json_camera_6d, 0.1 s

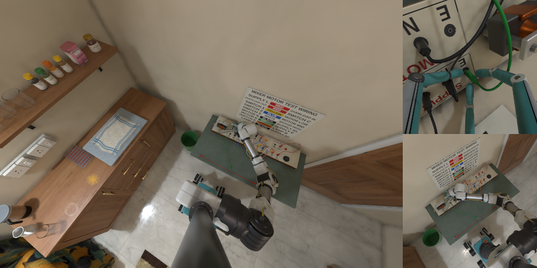R 318 -80 1278, -15 -17 97, -16 -97 -19, 24, tips 0 -21 200, 15 9 200, -15 9 200. Base. Camera 1958, 0 -42 -91
{"arm": {"position": [0.318, -0.080, 1.278], "rotation": [-0.975, 0.188, -0.121, -0.163, -0.967, -0.194], "gripper": 0.024, "thumb": [0.000, -0.021, 0.200], "index": [0.015, 0.009, 0.200], "middle": [-0.015, 0.009, 0.200]}, "base": [0.000, 0.000, 0.000]}

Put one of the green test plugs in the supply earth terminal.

{"arm": {"position": [0.317, -0.084, 1.278], "rotation": [-0.976, 0.198, -0.089, -0.205, -0.976, 0.077], "gripper": 0.022, "thumb": [0.000, -0.021, 0.200], "index": [0.014, 0.008, 0.200], "middle": [-0.014, 0.008, 0.200]}, "base": [0.000, 0.000, 0.000]}
